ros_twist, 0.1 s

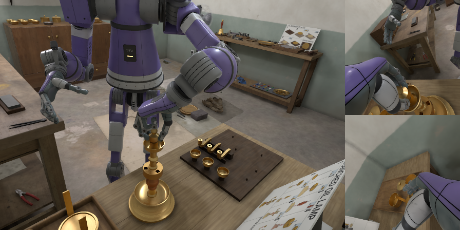R 396 -119 1044, 44 85 -30, 77 -52 -36, 96, tips 15 -12 123, 21 106 124, 4 106 125, -13 107 122. L 497 147 1018, 0 0 -100, 19 98 0, 20, tips 13 -29 124, 23 -64 125, 6 -64 124, -10 -43 55. Base. Camera 1003 184 1365, -87 1 -49, -2 100 7

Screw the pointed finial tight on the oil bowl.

right_twist: {linear: {x: 0.000, y: 0.000, z: 0.000}, angular: {x: 0.00, y: 0.00, z: 0.00}}
right_gripper: {position: 0.096}
right_thumb: {thumb_x: 0.000, thumb_y: 0.000, thumb_z: 0.000}
right_index: {index_x: 0.000, index_y: 0.000, index_z: 0.000}
right_middle: {middle_x: 0.000, middle_y: 0.000, middle_z: 0.000}
right_ring: {ring_x: 0.000, ring_y: 0.000, ring_z: 0.000}
left_twist: {linear: {x: 0.000, y: 0.000, z: 0.000}, angular: {x: -0.04, y: 0.00, z: -1.18}}
left_gripper: {position: 0.005}
left_thumb: {thumb_x: 0.000, thumb_y: 0.000, thumb_z: 0.000}
left_index: {index_x: 0.000, index_y: 0.000, index_z: 0.000}
left_middle: {middle_x: 0.000, middle_y: 0.000, middle_z: 0.000}
left_ring: {ring_x: 0.000, ring_y: 0.000, ring_z: 0.000}
cmd_vel: {linear: {x: 0.000, y: 0.000}, angular: {z: 0.00}}
